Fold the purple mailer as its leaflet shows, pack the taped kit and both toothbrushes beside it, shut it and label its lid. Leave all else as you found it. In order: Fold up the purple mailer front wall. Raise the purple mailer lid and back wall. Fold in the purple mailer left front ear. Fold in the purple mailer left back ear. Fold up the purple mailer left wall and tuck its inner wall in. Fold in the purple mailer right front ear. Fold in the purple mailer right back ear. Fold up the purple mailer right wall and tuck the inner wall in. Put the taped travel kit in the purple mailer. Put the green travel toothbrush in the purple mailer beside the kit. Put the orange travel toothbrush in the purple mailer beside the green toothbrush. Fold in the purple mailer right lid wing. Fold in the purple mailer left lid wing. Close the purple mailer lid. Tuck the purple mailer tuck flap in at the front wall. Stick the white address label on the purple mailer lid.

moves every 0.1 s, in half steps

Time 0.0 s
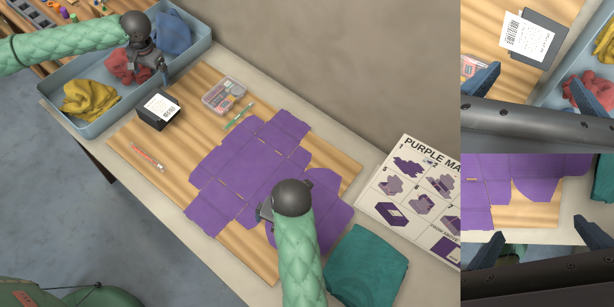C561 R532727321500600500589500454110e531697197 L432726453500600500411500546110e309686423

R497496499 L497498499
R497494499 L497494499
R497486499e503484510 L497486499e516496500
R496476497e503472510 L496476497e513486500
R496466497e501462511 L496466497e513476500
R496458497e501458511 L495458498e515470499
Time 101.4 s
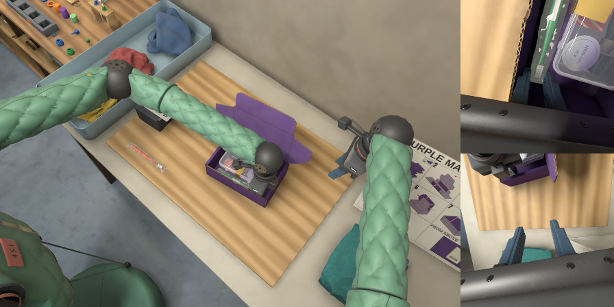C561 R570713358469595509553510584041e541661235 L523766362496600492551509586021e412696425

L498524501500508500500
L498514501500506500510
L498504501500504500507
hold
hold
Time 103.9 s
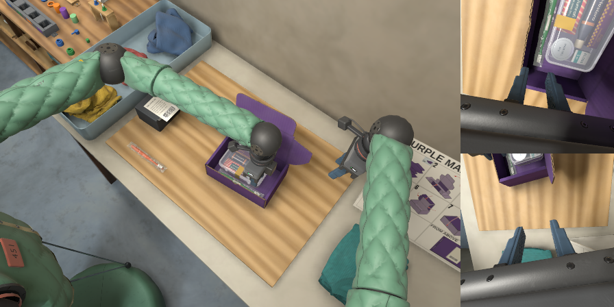C561 R571713359469595509553510584041e541661235 L518745366496600493555508583028e410685431

L438496520502502499506
L424498523502502499500
L413498529502502499500e440506541
L400500534502504499500e428502548
L392500536502504499507e417500552
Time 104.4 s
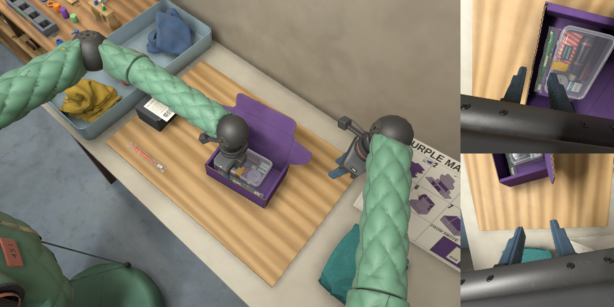C561 R570713358469595509553510584041e541661235 L496745373497600495557506582041e393685443

L380500540502502499500
L371498543502502499505
L356500546502504499500
L348500550502506499509e365496548
L336502554504506498500e345490545
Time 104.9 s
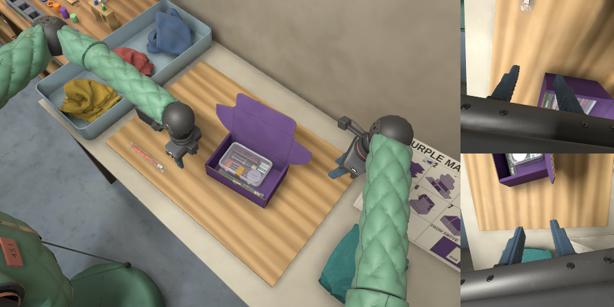C561 R570713358469595509553510584041e541661234 L464745384499600497560503580055e361684458

L333502556504504498500e336488537
L346502551503504501500e345490525
L373500543503504501500e371490513
L425498525e423492505
L471500509
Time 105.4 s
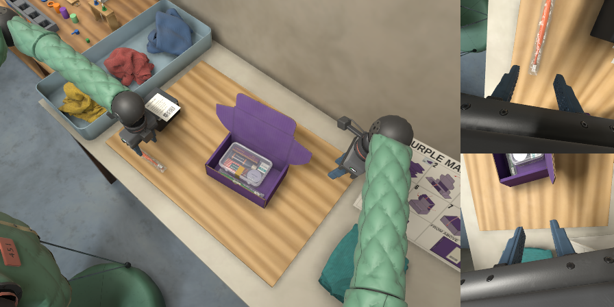C561 R570713358469595509553510584041e541661234 L429746396501600500562500578055e324681464

L498500501500500500500
hold
L499500498
L506516490
L519540481
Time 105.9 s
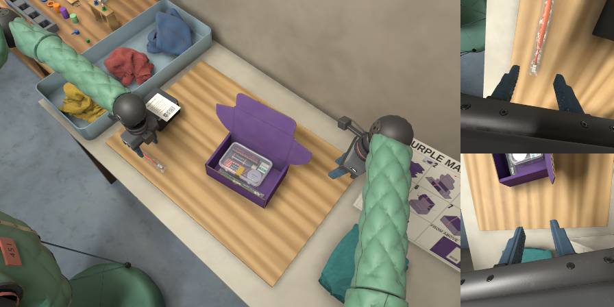C561 R570713358469595509553510584041e541661235 L431749395501600500562500578055e324681464

L530560472
L537568471500500500495
L530566475
L520556482500500500490e535532490
L506546490e521522493
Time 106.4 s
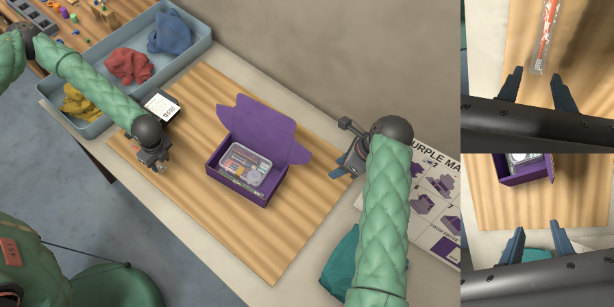C561 R571713358469595509553510584041e541661235 L438766389500600499562501578045e336692461

L499536498502500499497
L497526499
L497516499
L497508499
hold
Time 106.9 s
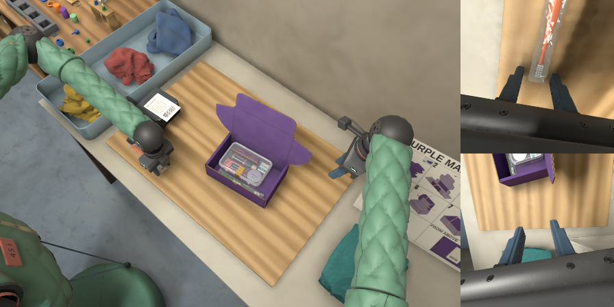C561 R570713358469595509553510584041e541661235 L438772389500600500562500578042e337695460

hold
L498498501499500498475
hold
L497498499
hold
hold
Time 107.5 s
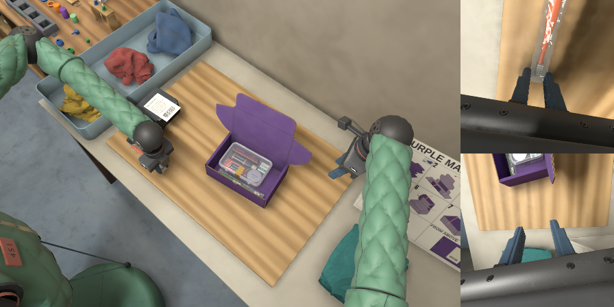C561 R570713358469595509553510584041e541661235 L438772389501600500562500578021e336695460

hold
L498496501500500500495
hold
L497492499
L497484499
L497462499
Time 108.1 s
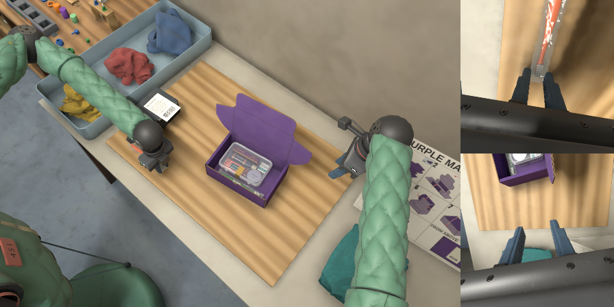C561 R570713358469595509553510584041e541661235 L438770389501600500562500578021e336694461

L497434499
L496414500
L496408502
L498426501e508464507
L497460499
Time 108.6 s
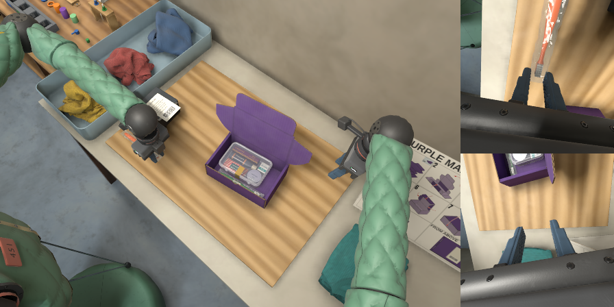C561 R570713358469595509553510584041e541661235 L438750389501600500562500578021e336685463

L497490499
hold
hold
hold
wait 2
L497500499
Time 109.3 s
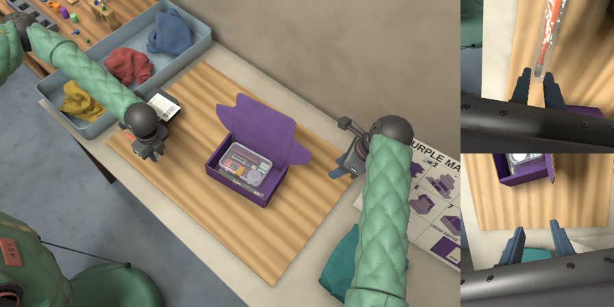C561 R570713358469595509553510584041e541661235 L438750389501600500562500578021e336684463

hold
hold
hold
L544488485498498501500
L597478468498496501500
L640472452497496504500e657502467
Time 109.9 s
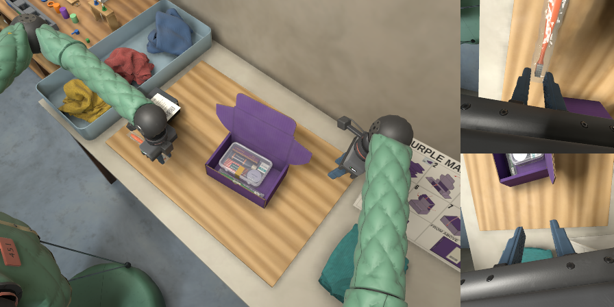C561 R570713358469595509553510584041e541661234 L448748386500600499561501579021e348685461

L656472448497496504500e666502454
L662472447496494502500e665502443
L646476451497494499500e643498441
L633476456497494499500
L622480461497496499500
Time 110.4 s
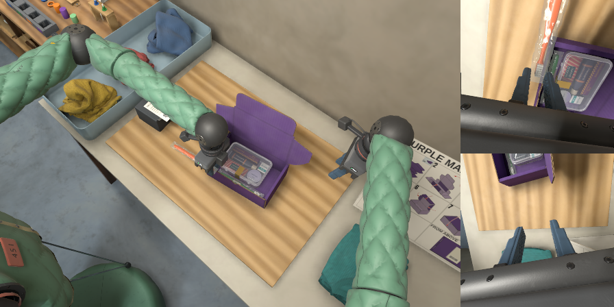C561 R571713358469595509553510584041e541661235 L488743372497600496557506582021e386684447

L611484465497496499500
L597488470497494499500
L587490476
L572492482499496498500e565498449
L558494485500496500500e553496455
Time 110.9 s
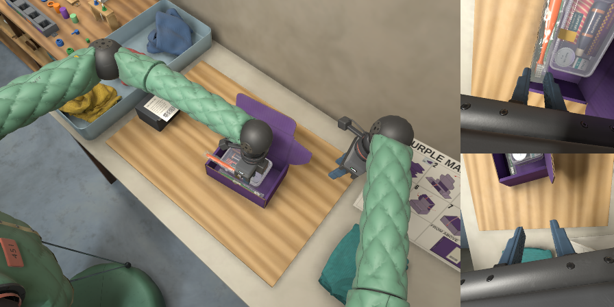C561 R571713358469595509553510584041e541661235 L513740365496600493555508583021e408683433

L544494490500496500500e543502461
L531496495500496500500e533506469
L518504499499496498500e523506479
L510538501499496498500
L501572502500496500500
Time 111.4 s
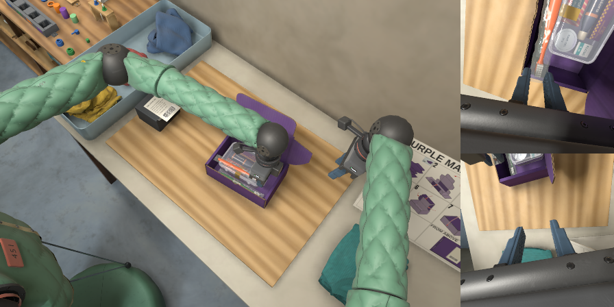C561 R570713358469595509553510584041e541661235 L523743363496600492551509586021e413684427

L495580498
L495564496
L494550494
L493544495
L495538498499502498500
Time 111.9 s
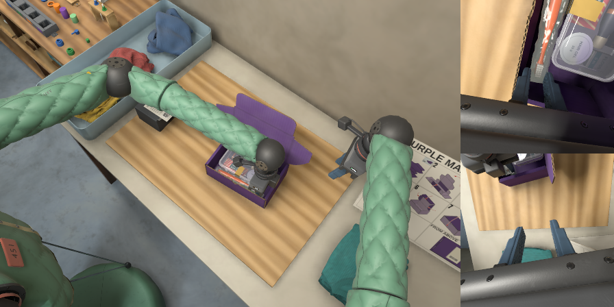C561 R571713358469595509553510584041e541661234 L522761362496600492550509586021e413694425

L498536501500506500500e508522482
L499528503500508500500e513514482
L500516500500510500510e512508484
L498506501500506500507
hold
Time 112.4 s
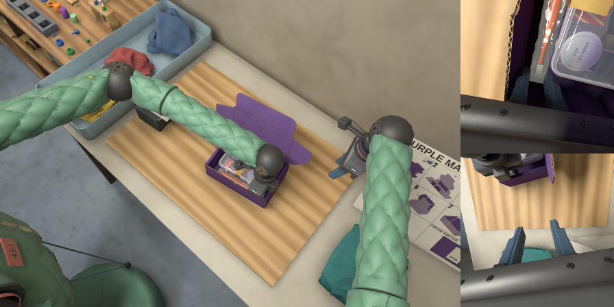C561 R570713358469595509553510584041e541661235 L523768362495600492555509583023e413696424

hold
hold
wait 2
R481484533502500499504 L497486499
R464474567502498499500 L498470501
R452474587502496499500e500500589 L500438504
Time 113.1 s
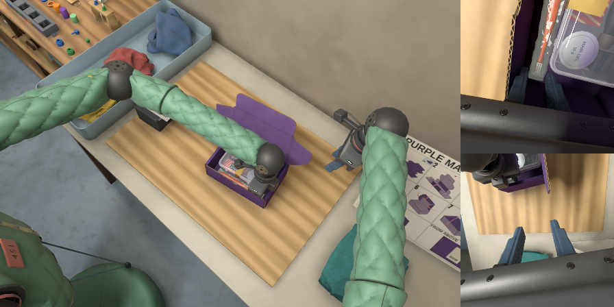C561 R567711365469595509553509584045e542661240 L523765362495600493555509583028e413695424

R450480588e497496588 L499410507
R454490566502498499500 L499390503
R465506537 L495390503499500498500e510452506
R476526515 L490386515
R482536505 L479396532498500496500
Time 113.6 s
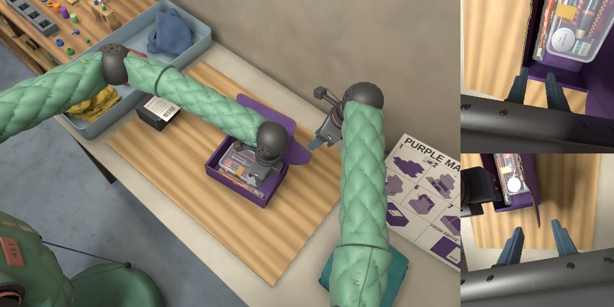C561 R558711380470595510552508585045e541660251 L522739364496600492555509583028e413682429

R489530501 L469400551496500493500
L462404564493498492505e452466546
L458410570493498492500
L459416568495498491500
L457424568495498491500
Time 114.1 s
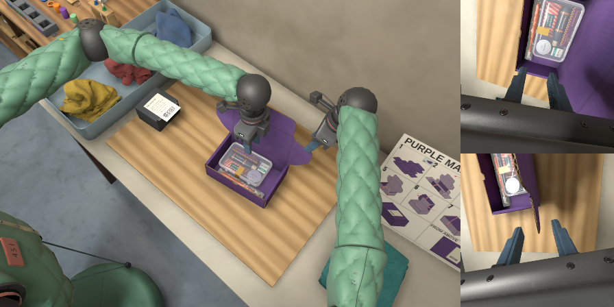C561 R557716381470595510552508585045e541663252 L514717379503599488555508583033e398672442

R498496496 L456430574493498492505
L452440580493498492500e432492539
L449448587494498489500e428490539
L447462588493498488500
L446476593492498489507
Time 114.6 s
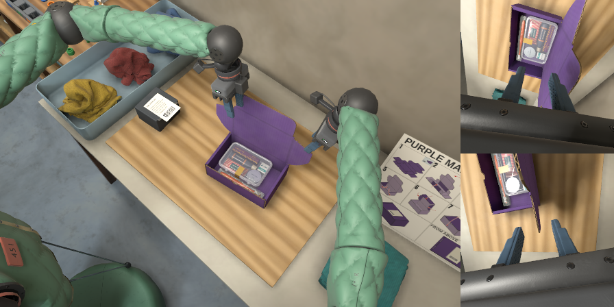C561 R557715380470595510552508585045e541663251 L501701402513598482554508584038e377669454

L444500598492496489500
L442528599493496488500
L457550571495498491500e435540515
L472558545497498495500e460538506
L493554513e494532497
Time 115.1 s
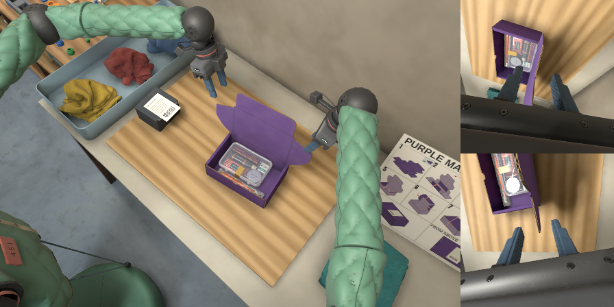C561 R557715380470595510552508585045e541663251 L490709423522595477553508585045e355677461

L506544494
L508522489
hold
hold
hold
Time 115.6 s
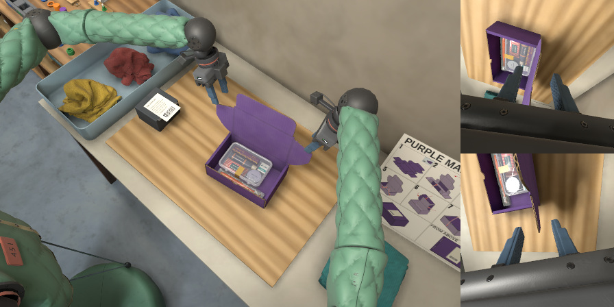C561 R557716380470595510552508585045e541663251 L491715423522595477553508585045e356680460

hold
R494508501500500500496 L501510497499502498495
R490522503498502501489 L504522495497502499488
R488534502 L507532492498502501500
R486534503500502500493 L509534491500502500481
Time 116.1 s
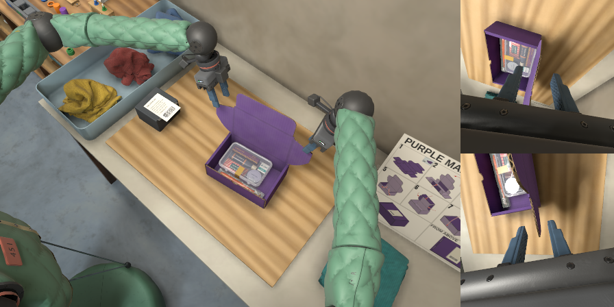C561 R556720381469595509552509585034e541665252 L492719422522595476554509584045e357682460

R486532503500502500500 L506534490500502500500
R488524502500502500496 L502526492500500500477
R489518501e497512520 L502518495500500500500
R493510499500500500478e498506522 L501512497500500500467
R496502500
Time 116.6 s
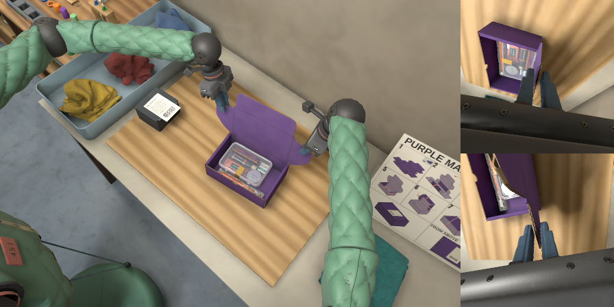C561 R553727381469595509553509584003e541667252 L494727420521595476554509584002e358686458

hold
hold
R496498500499502498500 L496500497500498500500
R493498495503512496500 L494498494502488499500
R488498491504524495500 L491498487505476497500e498498501
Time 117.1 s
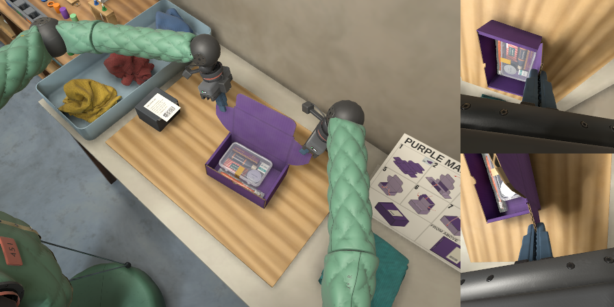C561 R553727380471595512558507581002e541667250 L494727419523595479549508587002e358686458

R485498485505536493500 L489498483507466496500
R482498483505542493500 L489498479507460496500
R480500484504548495500 L490500478505452497500
R478500485504554495500e500496466 L492500477505446497500
R476500486506560494500 L493500474507442496500
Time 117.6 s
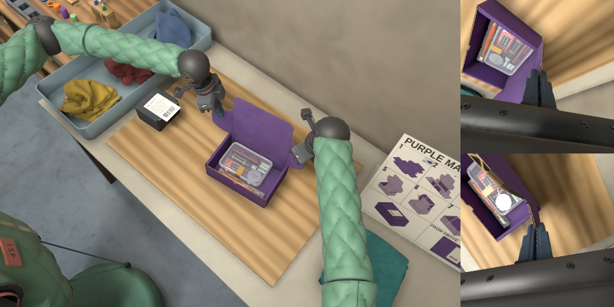C561 R549727377483595525584501554002e541666237 L492726415531595495515501599002e356685459

R474502485509564495500 L494502472506438494500
R472502486507566496500 L495502471505436493500e530512488
R471502488508564498500 L498502471505438493500e540512485
R471504493509564500500 L501504472503436494500e545516482
R472504495509564500500 L502504474502438492500
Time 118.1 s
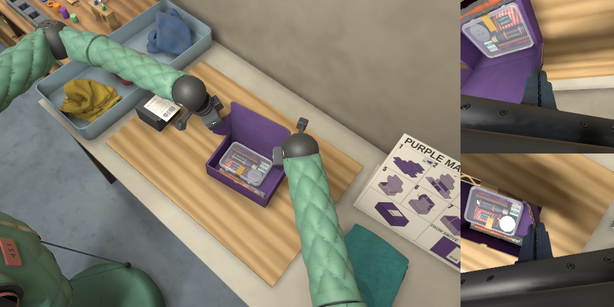C561 R542728373507592538600496492002e540665226 L491727407532592522453496588002e362687457

R475504495509560500500 L506504477501442490500
R475504495512556501500 L504504478503446489500
R476504497512552501500 L505504479503450489500
R478504498512546501500 L503504480503456489500e542524477
R480506497513538500500 L501506481504460486500e536524478
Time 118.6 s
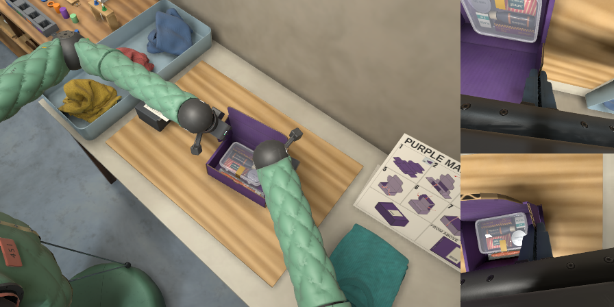C561 R537729373527587541584499446002e540669226 L493729402528587540418500558002e373692451

R481508494517530498500 L498508483508470485500e526524481
R483512489519518492500 L492510481514484483500e516518487
R484516483522506486500 L487514480521494484500e510512493
R483522477528500480500 L482522476528498480500e509516491
R484526475533500477500 L481526474532500478500e509518491
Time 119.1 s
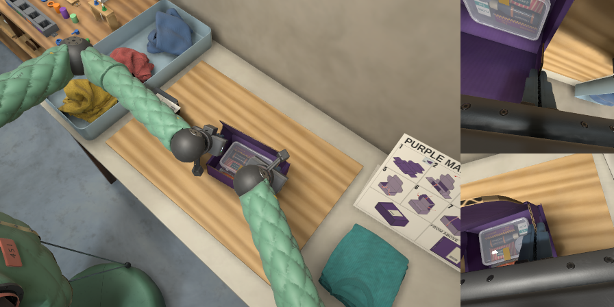C561 R533734368541572556579504438002e538676217 L490733396536572559413504549002e377696449

R482532476535500477500 L482530476535500477500e512518489
R484532479535500477500 L483532477534500475500e515520485
R486532483532500478500 L485532481532500476500e515522485
R488528486526500481500 L486528487528500480500e516516487
R490524490523500483500 L490524490524500482500
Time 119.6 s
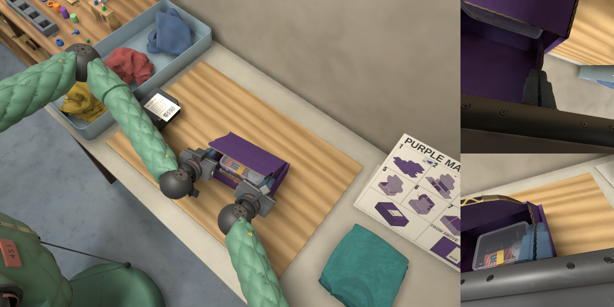C561 R530741364552545573580506440002e532689205 L487741392547545575414506550002e381700446

R493520492518500488500 L492520493519500485500
R495516496515500490500 L494518494517500489500
R495514496513500491500 L494514497513500491500
L494508497508500493500
R497500499
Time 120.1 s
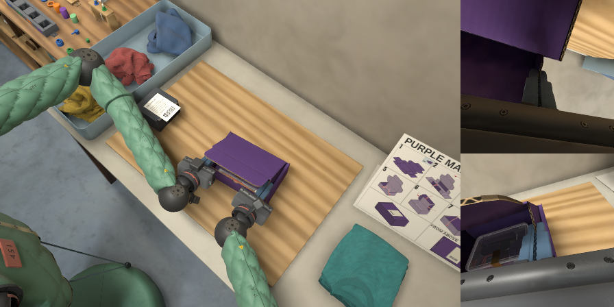C561 R529746362555529578581507441002e529698201 L486745390551529581414507551002e383702443

L497498499
hold
R497498499500502500511
hold
hold
R498496501
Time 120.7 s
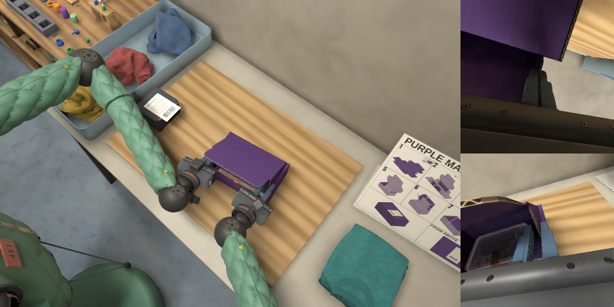C561 R529746362555529578580507441013e529698201 L486745390551529581414507551002e384702443

R497496499500500500507
R494494497
R489492488e502492499
R481486469500498500500
R482480450500494500505
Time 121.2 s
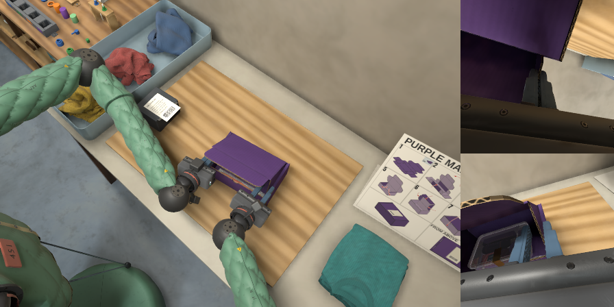C561 R527744359555529578580507441020e528696199 L486745390551529581414507551002e384702443

R518480433500480500500
R557480433498468501504
R551464456496478505500
R519442494493498508505e506456494
R503420519490514515500e521460527
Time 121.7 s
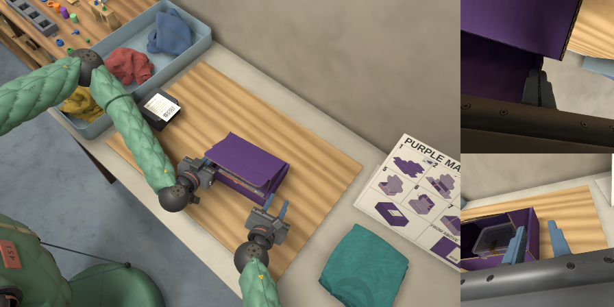C561 R535736347542533585588509453034e524681181 L486745390551530581414507551002e383702443

R503404526485522519505e527458542
R502390529479526525500e532456555
R503382530476530531500e537452573
R502388533475534534506e541448594
R502392538472536536500
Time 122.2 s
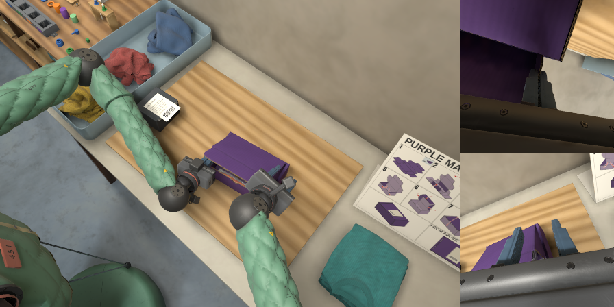C561 R537709355550558565570518430045e533668196 L486745390551529581414507551002e383702443

R500410538471538539507
R499426537471538539500
R498444538471540539507
R496452539469542539500
R494460540468542542508e513468629 Le501504497
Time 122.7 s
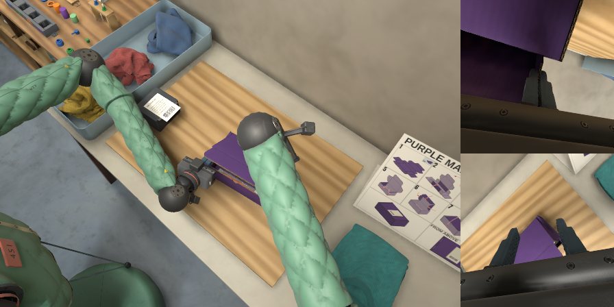C561 R537691365540587529534515407059e541657227 L486745390551529581414507551002e384702443

R493468542468544542500e507472630
R492484541468542542508e501486620
R492496541468542542500e496494618
R492508541468542542507e491476609
R489518542467542540500e485452603
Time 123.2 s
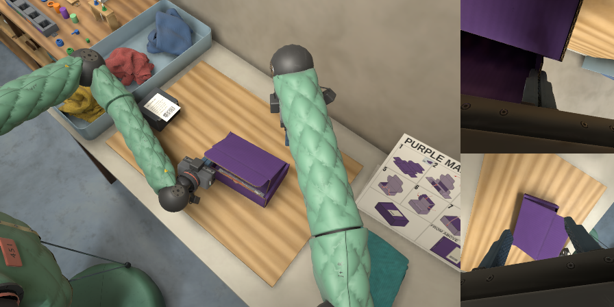C561 R537688375510599494497494400082e541650256 L486745390551529581414507551002e384702443

R489522542469542539507e482456601
R489526542471540539500e480476597
R491540541473540538507e480504597
R495558541473540538500e478522598
R498578542471540539508e475552602
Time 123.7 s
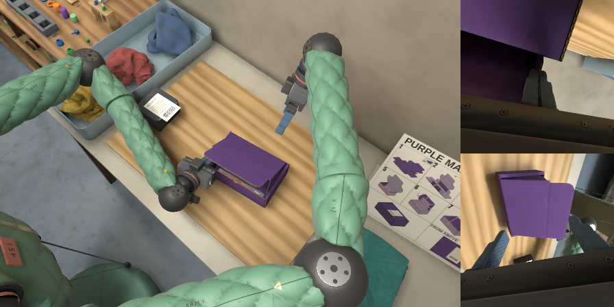C561 R535699388462588470467457416096e536644278 L486745390551529581415507551002e384702443

R499594544471540539500e472584599
R497610540473536538506e467608599
R495612537479532532500e464612590
R484608529483524523500e462602577
R472598520489514513500e465584562
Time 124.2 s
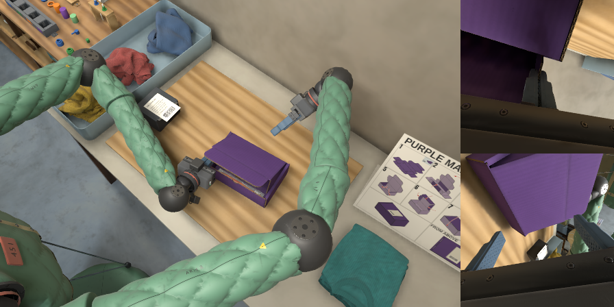C561 R535728398428563470463429440110e530667297 L486745390551529581414507551002e384702443

R454582502496506505500e479562525
R429572477503504501500e503548485
R423554467505502497500
R436542471505500497500
R458528482505500497500
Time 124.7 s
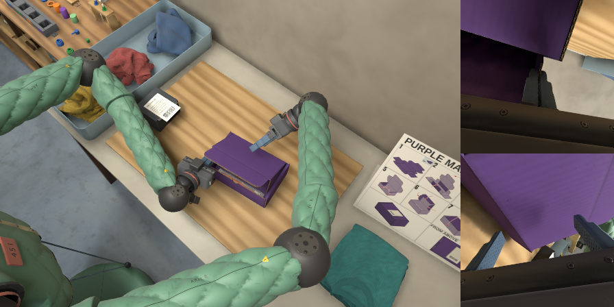C561 R519746394426562472462428441110e532676290 L486745390551529581414507551002e384702443

R475516491504500495500
R486506496504500495500
hold
hold
hold
L498498501499500498511
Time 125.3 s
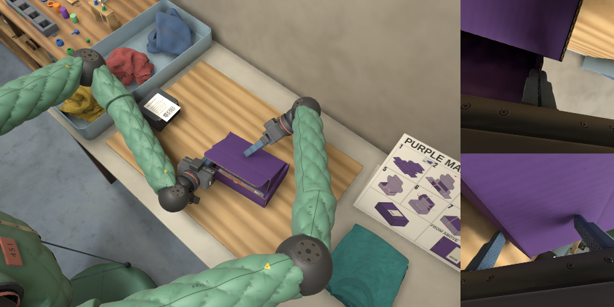C561 R516748393428564474461431440110e533677287 L486745390551529581414507551002e384702443

hold
hold
hold
L495496496500500500507
L493494492e504498498
